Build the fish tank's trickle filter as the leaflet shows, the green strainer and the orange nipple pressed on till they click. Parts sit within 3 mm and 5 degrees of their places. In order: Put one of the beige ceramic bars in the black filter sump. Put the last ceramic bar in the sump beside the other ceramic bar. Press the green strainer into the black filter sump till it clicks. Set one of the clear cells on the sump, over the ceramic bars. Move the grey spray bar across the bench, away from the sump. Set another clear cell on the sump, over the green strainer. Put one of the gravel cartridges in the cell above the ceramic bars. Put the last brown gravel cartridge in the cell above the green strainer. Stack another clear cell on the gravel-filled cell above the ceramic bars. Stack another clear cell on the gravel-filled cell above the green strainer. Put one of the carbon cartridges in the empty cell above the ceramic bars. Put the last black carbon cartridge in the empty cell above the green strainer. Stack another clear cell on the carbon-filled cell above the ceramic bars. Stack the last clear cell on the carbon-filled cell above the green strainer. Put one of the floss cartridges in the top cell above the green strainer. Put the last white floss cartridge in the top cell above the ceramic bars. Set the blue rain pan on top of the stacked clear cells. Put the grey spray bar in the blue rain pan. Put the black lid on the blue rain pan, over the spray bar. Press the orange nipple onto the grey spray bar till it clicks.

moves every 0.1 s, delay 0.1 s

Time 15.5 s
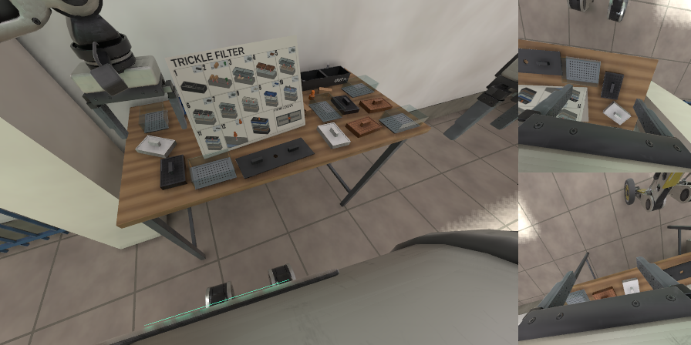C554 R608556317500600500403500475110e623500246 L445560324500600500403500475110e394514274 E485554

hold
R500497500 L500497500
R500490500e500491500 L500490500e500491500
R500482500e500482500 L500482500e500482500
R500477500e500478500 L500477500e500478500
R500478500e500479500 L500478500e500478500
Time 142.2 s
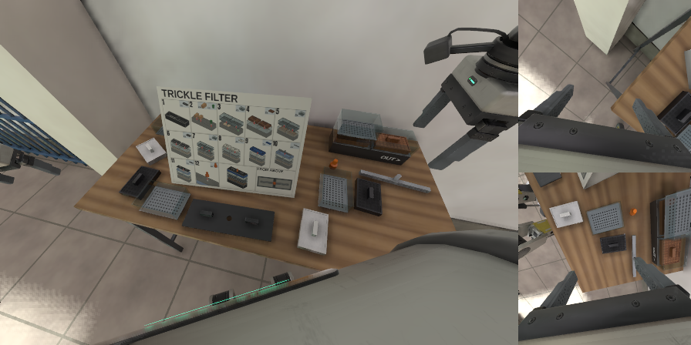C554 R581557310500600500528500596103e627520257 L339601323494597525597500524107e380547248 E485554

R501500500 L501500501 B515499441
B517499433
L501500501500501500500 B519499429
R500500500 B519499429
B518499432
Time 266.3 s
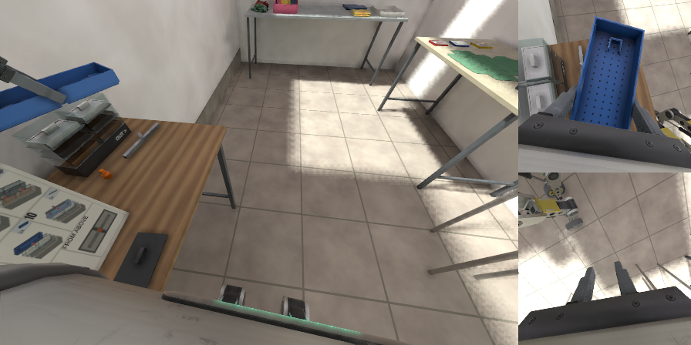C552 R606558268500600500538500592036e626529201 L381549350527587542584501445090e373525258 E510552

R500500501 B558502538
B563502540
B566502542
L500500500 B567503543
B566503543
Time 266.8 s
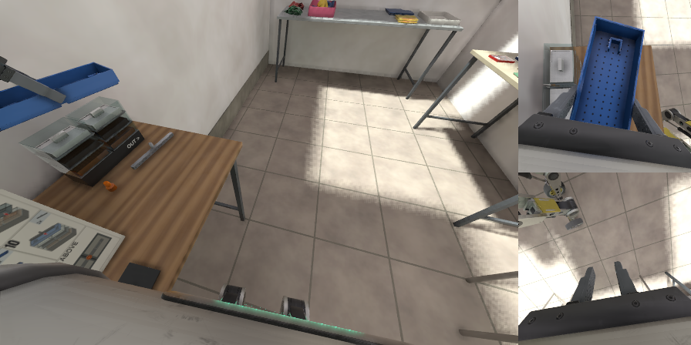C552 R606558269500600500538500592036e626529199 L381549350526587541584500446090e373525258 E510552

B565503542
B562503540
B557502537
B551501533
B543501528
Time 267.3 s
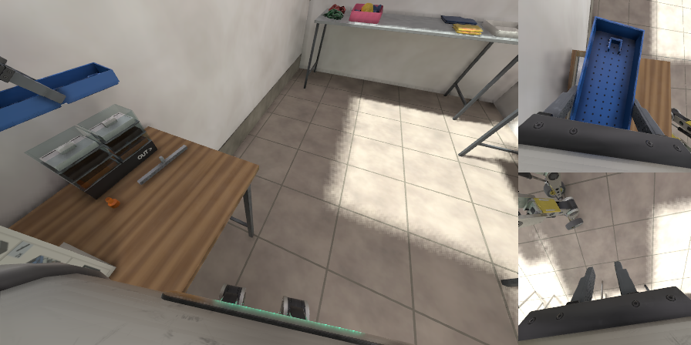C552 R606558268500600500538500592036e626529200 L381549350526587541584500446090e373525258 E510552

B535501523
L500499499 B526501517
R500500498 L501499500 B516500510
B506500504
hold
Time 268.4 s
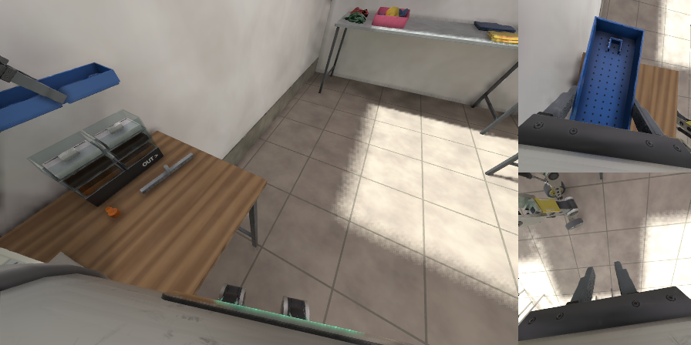C552 R606558268500600500538500592036e627529204 L381549350526587541584500446090e373525260 E510552

L503505494
L505511489500499500500
L507516484
L508520479
L509522476
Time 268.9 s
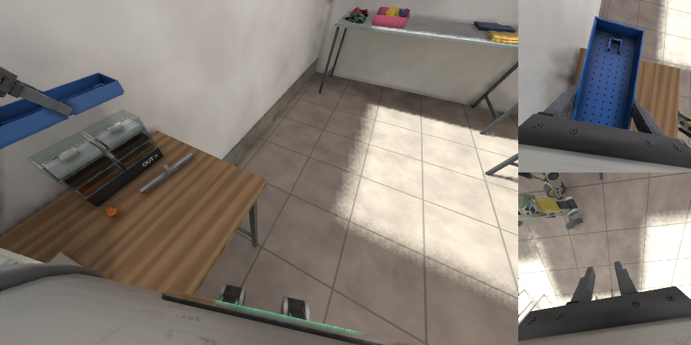C552 R606558268500600500538500592036e627529204 L384555345526587542585501447090e372526254 E510552

L510523475500499499500
L511522475
L510520478
L508518482500500500500
L505512487
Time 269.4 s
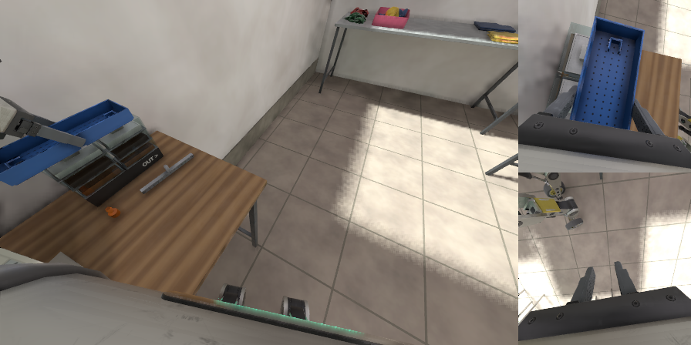C552 R606558268500600500538500592036e627529204 L389567332526587542585500448090e372528238 E510552

L503506492e501503492
L501502496e501505497
Le500502499
L500500500
hold
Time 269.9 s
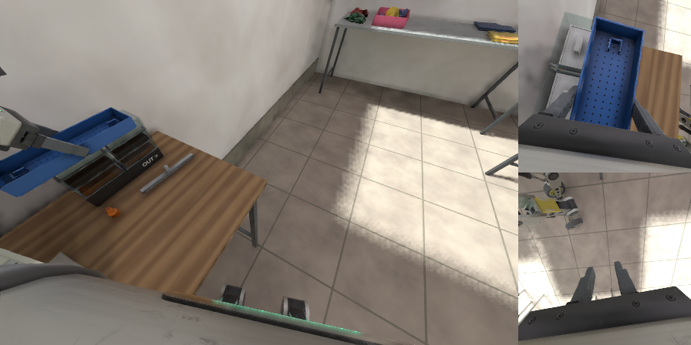C552 R606558268500600500538500592036e627529204 L390570329526587542585500448090e372528234 E510552

hold
L500499500500499500500
hold
hold
hold
L496501506
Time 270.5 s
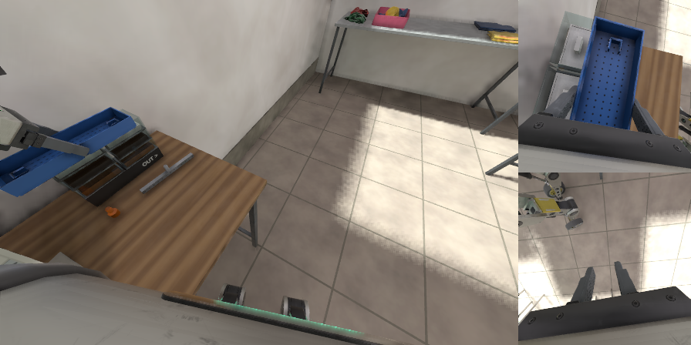C552 R606558268500600500538500592036e627529204 L390570329525587542586500448090e372528234 E510552

L492502514
L488503524
L484503530
L482504533
L482505532501500500500
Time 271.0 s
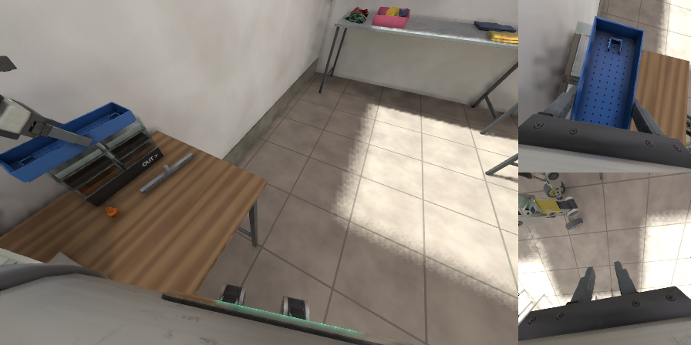C552 R606558268500600500538500592036e627529204 L384571340526587542585500448090e371527243 E510552

L486505526
L490506517
L495507508
L498509502
L500508500
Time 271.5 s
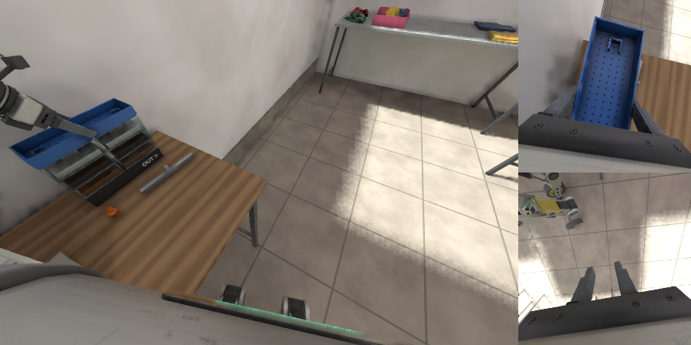C552 R606558268500600500538500592036e627529204 L379575351526587543586500448090e372526255 E510552

L500505500
L500503500
L500501500
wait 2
R500500500500500500504 L500501500500500500516
hold
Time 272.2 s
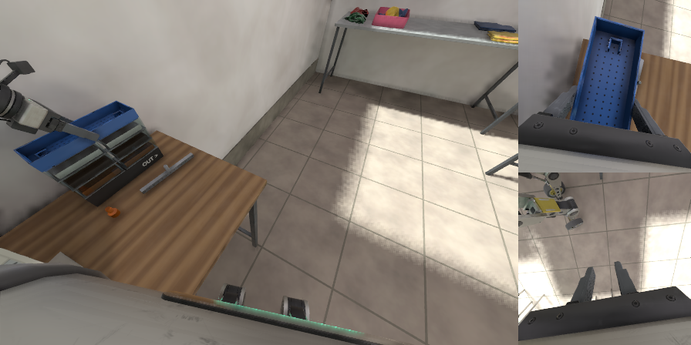C552 R606558268500600500538500592036e627529204 L378577351526587543585500448090e372526256 E510552

hold
hold
R501502501 L500498500
R502506504500501500500 L500494500
R505514509500503500500 L501486499
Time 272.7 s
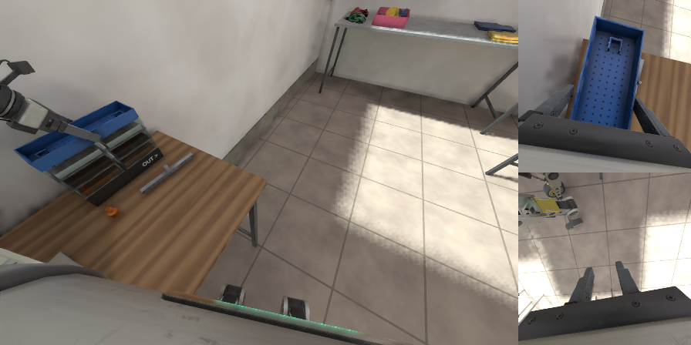C552 R606559269500600500538500592040e627529204 L379577350526587543585500448106e372526255 E510552

R509523514500504500500 L502476498499500501500
R512532519500505500500 L506470493498500502500
R513537522500506500500 L512468486496500502500
R514540524500507500500 L517471478494500503500
R514541524501508500500 L522476471492500505500
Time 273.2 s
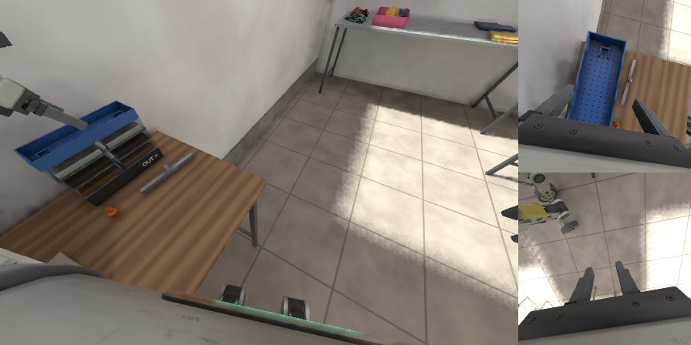C552 R612574278500600500547501588040e628528208 L382563346523589539585500448106e372526254 E510552

R514541524501507500500 L525481467490500505500
R514540524500507499500 L526485466490500505500
R513538524500507499500e502498515 L527488466490500506500e500503498
R512535522501506500500e502499525 L528490465489500506500
R510527517501505500500e500500521 L529493463489500505500
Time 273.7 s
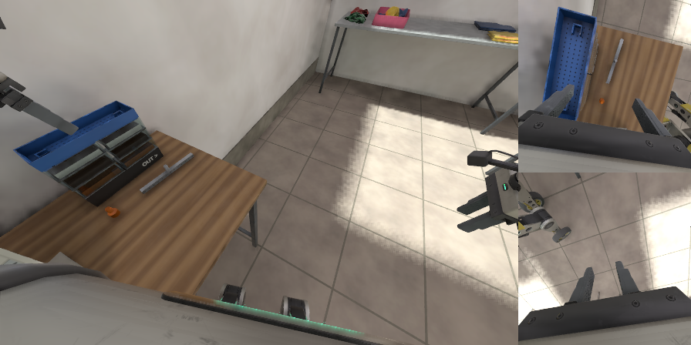C552 R619596291500600500558500581040e630526220 L396553328513596523586501448106e372526250 E510552

R506518511e501500514 L531496460488500506500
R503509506500502500500 L530499460488500506500
L529501463489501505500
L523502471491501504500
R500500500 L515502481494500503500
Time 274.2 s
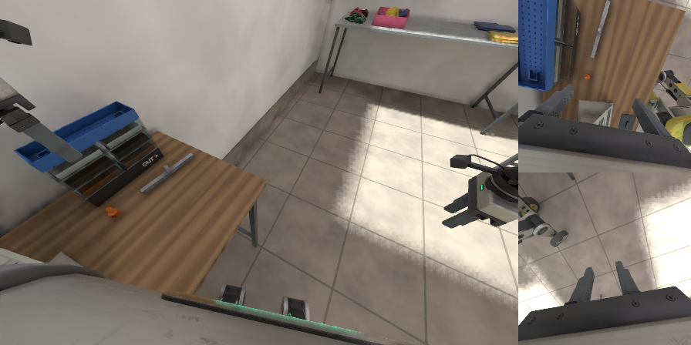C552 R622603295499600499562501579040e630527227 L411552307502600504586501448106e372526251 E510552

L509502490496500501500
L504502496
L501501499
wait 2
B500500501
B500500506
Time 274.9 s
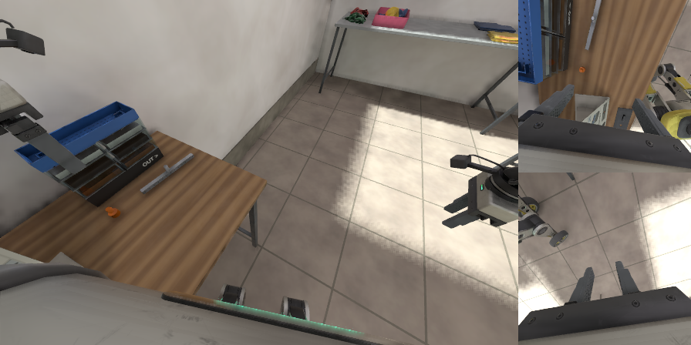C552 R622603295500600500562500579040e630527227 L414553304500600500586500448106e372526252 E510552

B500500513
B501500521
B501500527
L499500500 B501500534
L499500499 B502500540
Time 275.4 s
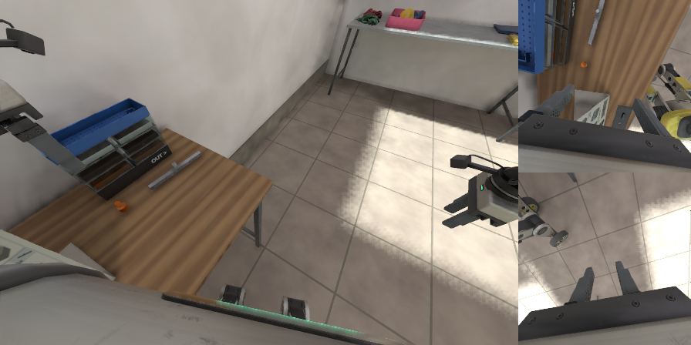C552 R622603295500600500562500579040e630527227 L414553304500600500586500448106e372526252 E510552

R499500501 B502500546
B502500551
B502500557
B503500562
B503500566
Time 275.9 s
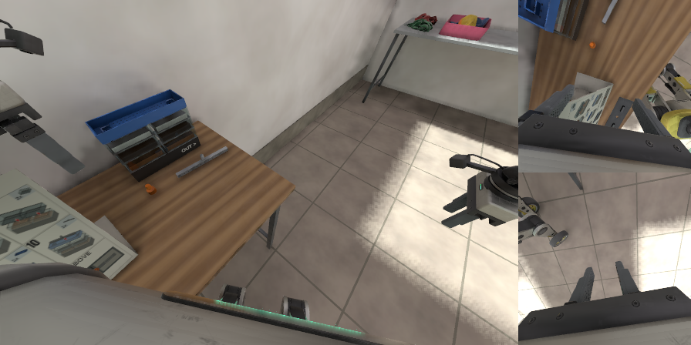C552 R622603295500600500562501579040e630527227 L414553303500600500586500448106e372526252 E510552

L500500500 B503501570
B503501574
L499500499 B503500577
B503500580
R500500500 B503500582
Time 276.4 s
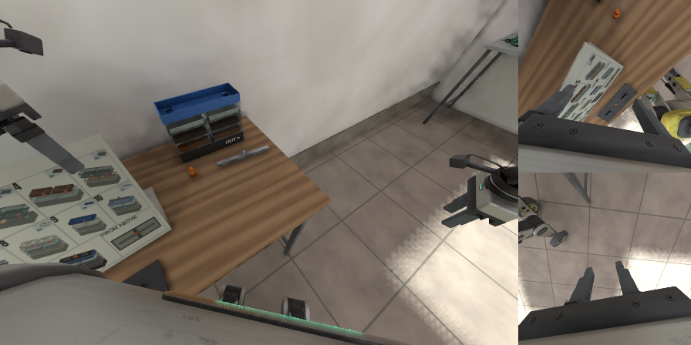C552 R622603295500600500562501579040e630527227 L414553303500600500586500448106e372526252 E510552

B504500583
B504500583
B503500583
B503501583
B503501582
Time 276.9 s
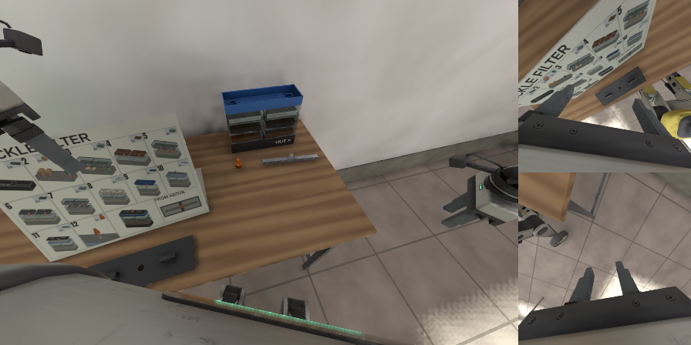C552 R622603295500600499562501579040e630527227 L414553303500600500586500448106e372526251 E510552

B504500580
B503500578
B503500576
B503500572
B503500568
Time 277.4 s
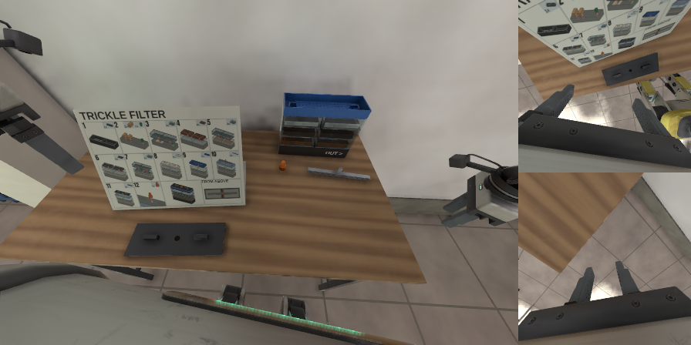C552 R622603295500600500562501579040e630527227 L414553303500600500586500448106e372526251 E510552

B503500564
B503500560
B502500554
L501500501 B502500549
B502500543
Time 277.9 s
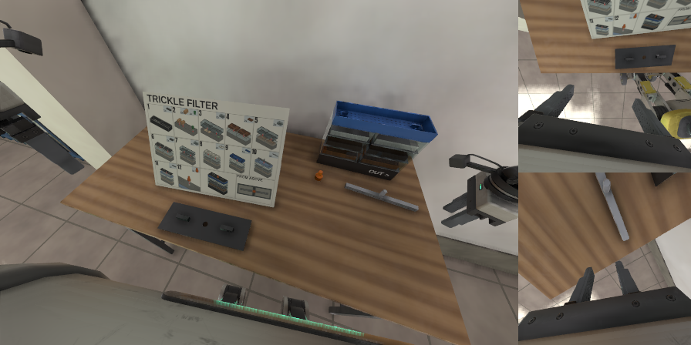C552 R622603295500600499562501579040e630527227 L414553303500600500586500448106e372526251 E510552

R501500500 B501500537
B501500530
B501500523
R500500499 B501500516
L501500501 B501500510
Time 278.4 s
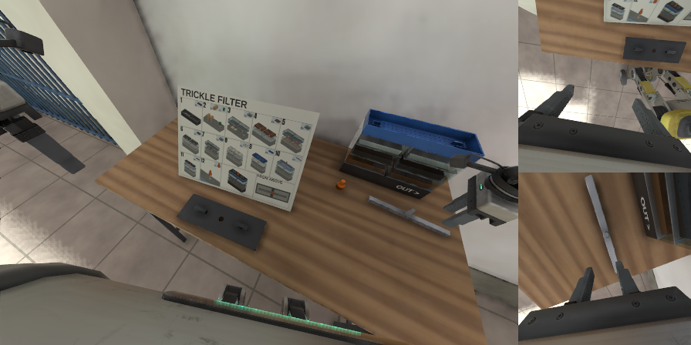C552 R622603295500600500562501579040e630527227 L414553303500600500586500448106e372526252 E510552

R501500499
hold
hold
hold
R499501502
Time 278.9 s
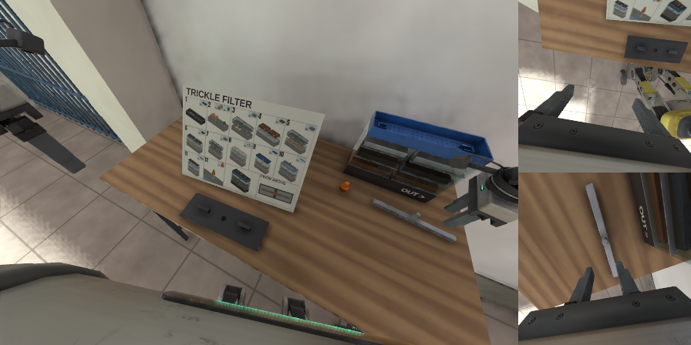C552 R622603295500600500562500579040e630527227 L414553304500600500586500448106e372526252 E510552

R497503505500499500500
R494505509500498500500
R491507512500497500500
R490509513500497500500
R491509512500497500500
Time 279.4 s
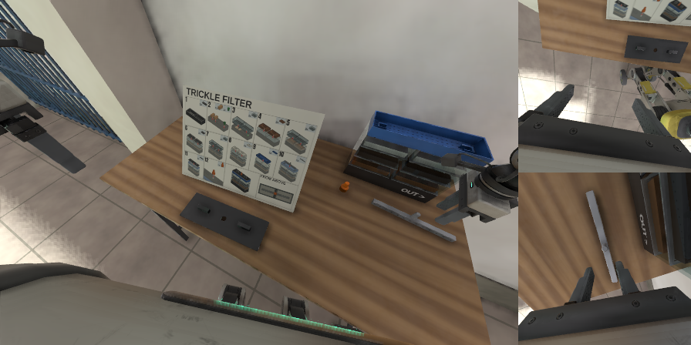C552 R620605299500600500560501580040e629527231 L414553304500600500586500448106e372526252 E510552

R493506509500497500500
R496503505
R499501502
R500501501
hold
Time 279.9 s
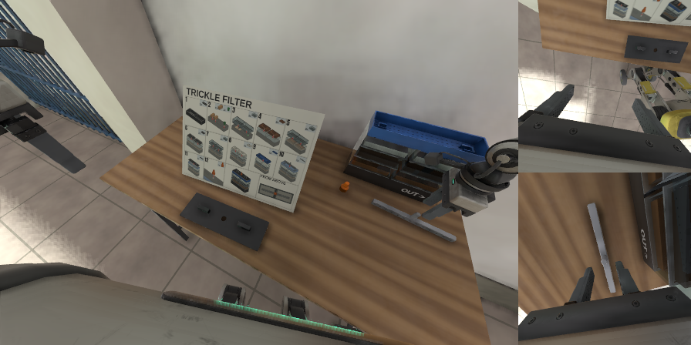C552 R617608303500600499557501582040e629528237 L414553304500600500586500448106e372526252 E510552

hold
hold
R499508500
R499518501
R499526501
R499529500
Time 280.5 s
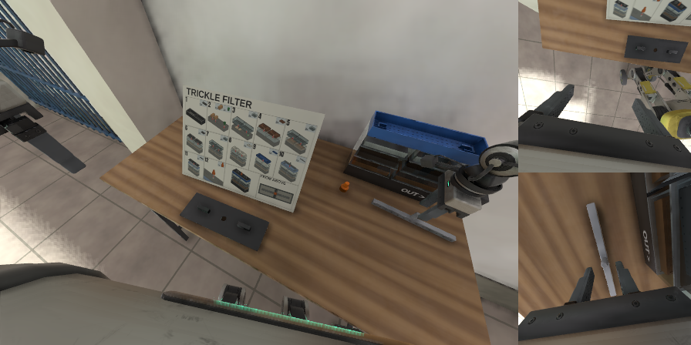C552 R616612303500600499557501582040e628529238 L414553304500600500586500448106e372526252 E510552

R499524500
R500516500
R500510500
R500507500
hold
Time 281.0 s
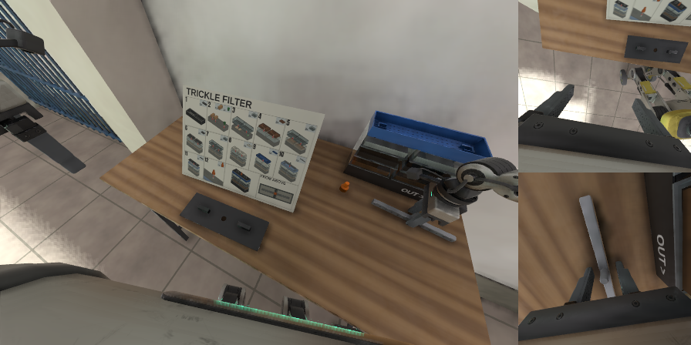C552 R616623303500600499557501582040e627532242 L414553304500600500586500448106e372526252 E510552

R500501500
hold
hold
R500500500501500500460
hold
hold
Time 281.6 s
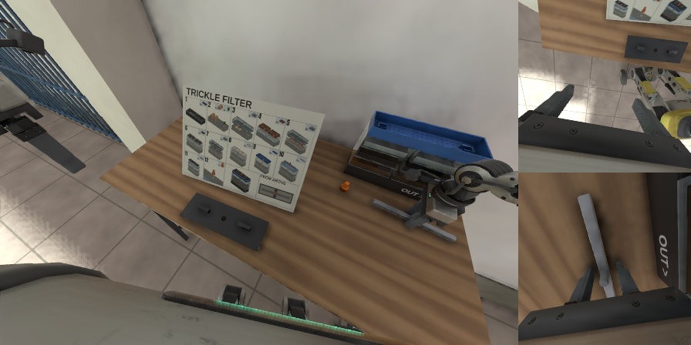C552 R616624303500600500557500582028e627532242 L414553304500600500586500448106e372526252 E510552

hold
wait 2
R500496500
R500491501
R500481501
R500472502
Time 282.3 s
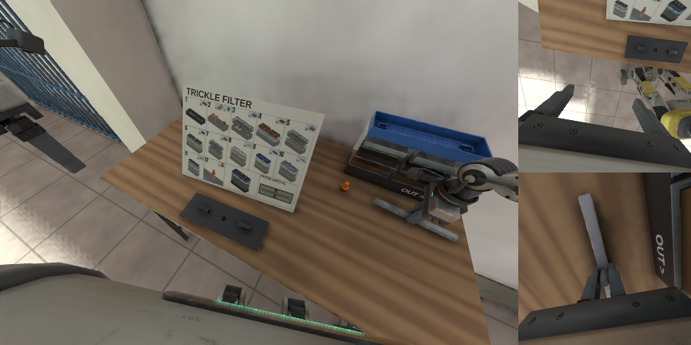C552 R616622303500600500557500582015e628532241 L414553304500600500586500448106e372526252 E510552

R499462503
R500455505499499500500e502487494
R499452507e502487496
R499452508500499500500e499488498
R499453510e499488503
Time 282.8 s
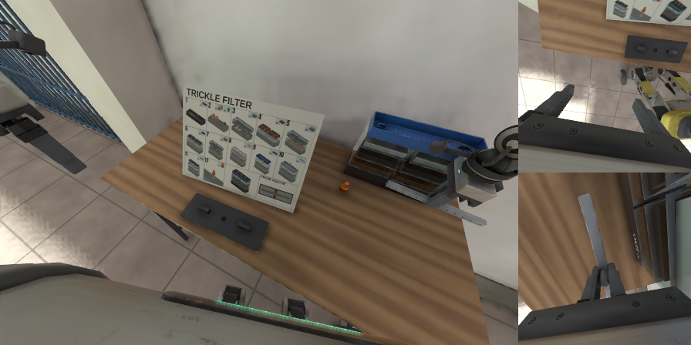C552 R616599306500600500556500583015e629526237 L414553303500600500586500448106e372525252 E510552

R499455514500499500500
R499457518
R499460521499498500500
R498463524
R498467527500498500500
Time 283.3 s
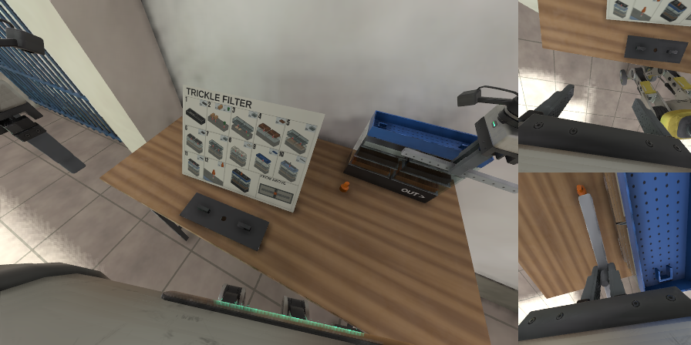C552 R615575315500600500554500584015e627520242 L414553304500600500586500448106e372526252 E510552

R498475531501497500500
R497485533500497500500
R497493533500498499500
R498498529500498499500
R499500521501498500500
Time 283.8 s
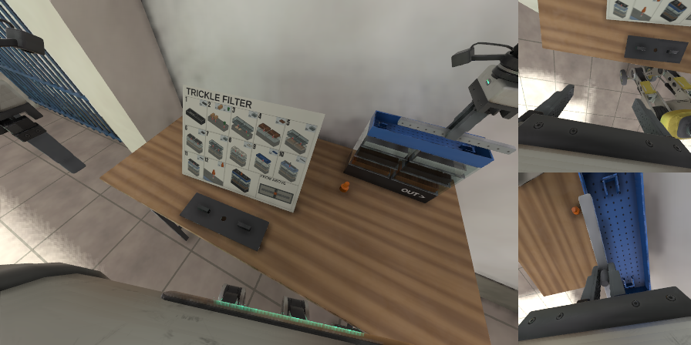C552 R614565332500600500550501587015e620515259 L414553304500600500586500448106e372526252 E510552

R500500512
R500500505
R500500502
hold
hold
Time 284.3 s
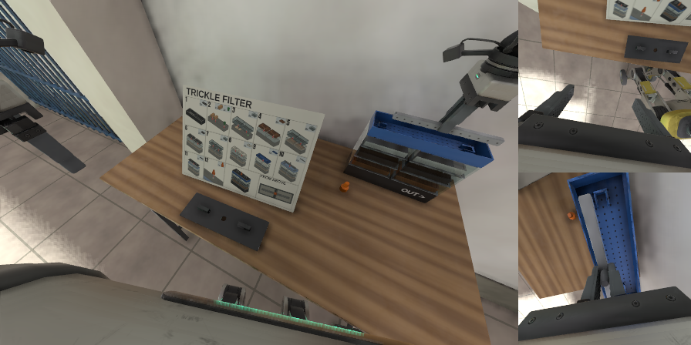C552 R614565337499600500549500587015e617515265 L414553304500600500586500448106e372526252 E510552

hold
R500500500
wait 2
R500504506
R499508512
R499512515
R499514514500499499500
R500516508
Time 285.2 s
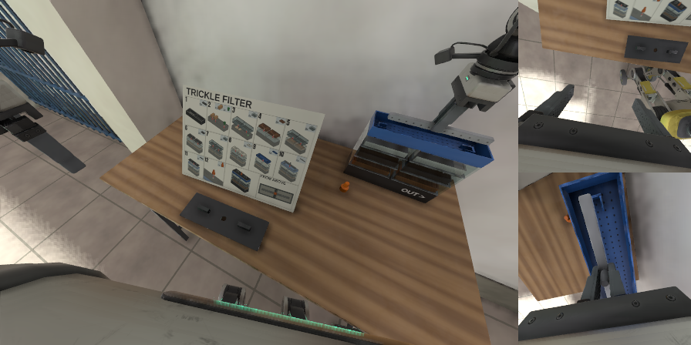C552 R614568341499600500549500587015e614516269 L414553304500600500586500448106e372526252 E510552

R500518502
R501516500
R500512500
R500507500
R500505500
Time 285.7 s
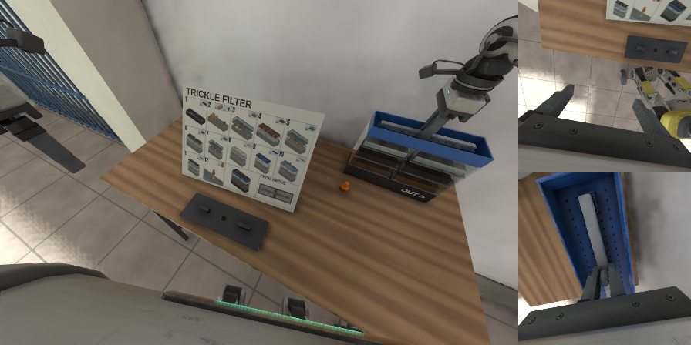C552 R614577343500600500548500588015e613520271 L414553304500600500586500448106e372526252 E510552

hold
hold
R500501500500500500500
hold
R500501500500500500521
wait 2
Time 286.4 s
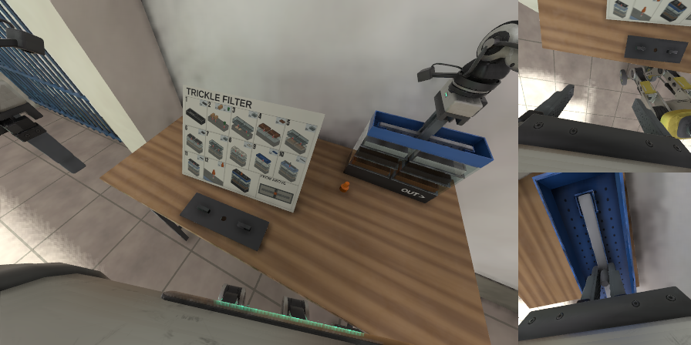C552 R614578343500600500548500588023e613520271 L414553304500600500586500448106e372526252 E510552

hold
R500499500
R500496500
R500490500
R499480500e499488499
R497471499
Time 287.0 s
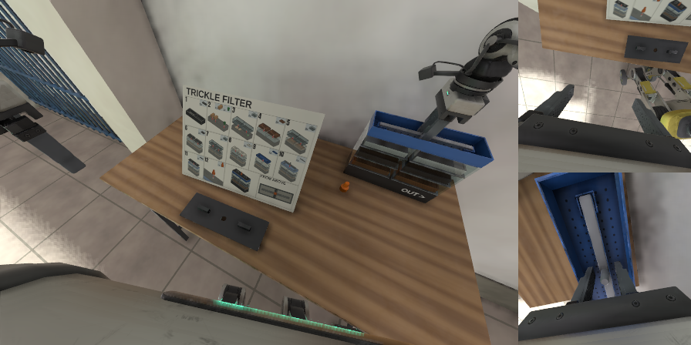C552 R614576343500600501548500588036e613520271 L414553304500600500586500448106e372526252 E510552

R489469497
R479474493
R469486488499499500500
R460498484
R455507483500499500500
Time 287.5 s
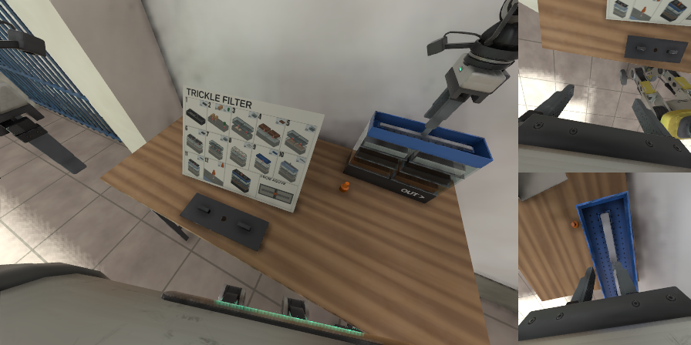C552 R605563340500600500547500588036e614513269 L414553304500600500586500448106e372526252 E510552

R454511483500499500500
R453513483
R452513482500499501500e497500504
R452513482e495498506
R453512482499499500500
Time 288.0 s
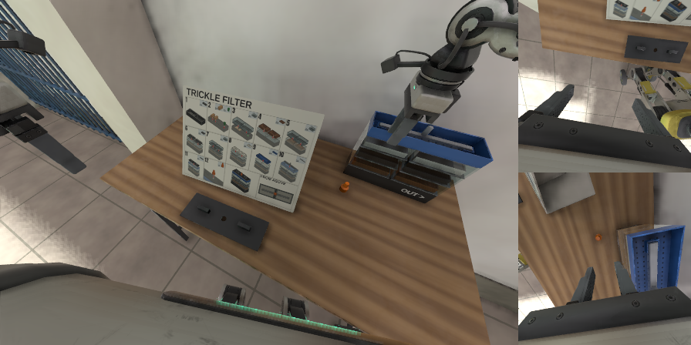C552 R580569331500600500546499589036e615514267 L414553304500600500586500448106e372526252 E510552

R454513482499499500500
R453513483
R453513483500499501500
R453513483
R454514482500499500500
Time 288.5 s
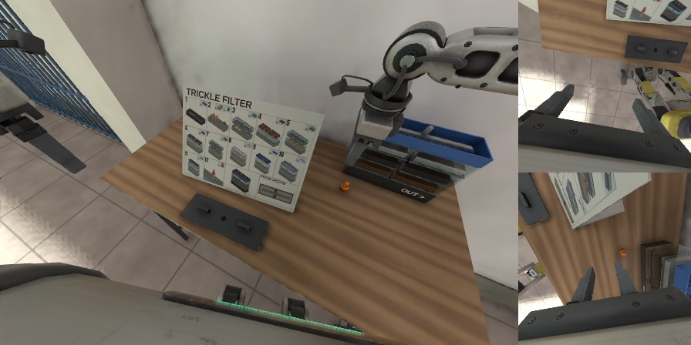C552 R554576321500600500545500590036e609514275 L414553304500600500586500448106e372526252 E510552

R454515482500499500500
R455518483500499500500e474504521
R456520484e470503521
R457523484500499501500
R457524484
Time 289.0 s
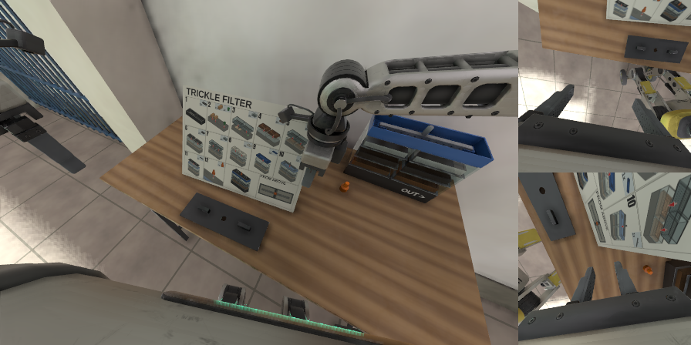C552 R529585312501600500543500590036e595516287 L414553303500600500586500448106e372526252 E510552

R457524484500499500500
R458525484
R458525484500499500500
R458524484
R461522486500499501500
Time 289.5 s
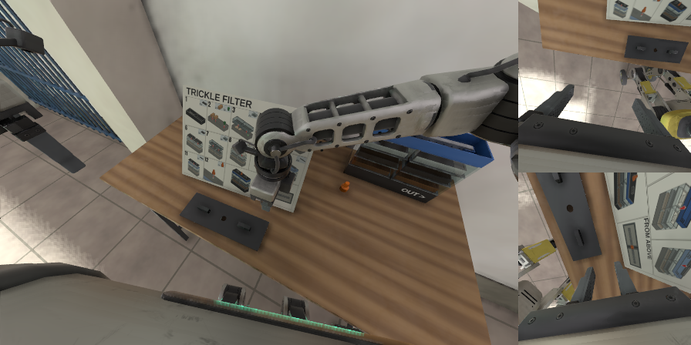C552 R505598303501600500542500591036e574524296 L414553304500600500586500448106e372526252 E510552

R466520487500499501500
R476514491
R486508495
R494503498
R498501499
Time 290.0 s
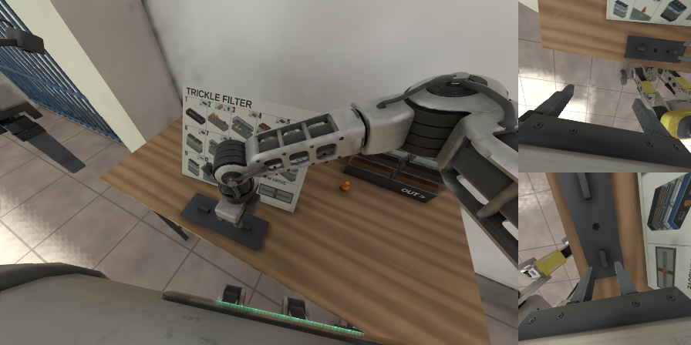C552 R489607298500600500541500591036e558531299 L414553304500600500586500448106e372526252 E510552

hold
hold
hold
R499509500500499500506
R498519501
R498528501
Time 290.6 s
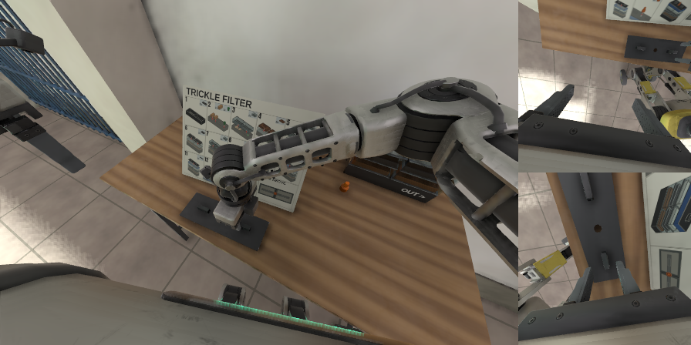C552 R489610297500600500540500592042e557532299 L414553304500600500586500448106e372526252 E510552

R498531501
R499524500
R500513500
R500506500
R500504500
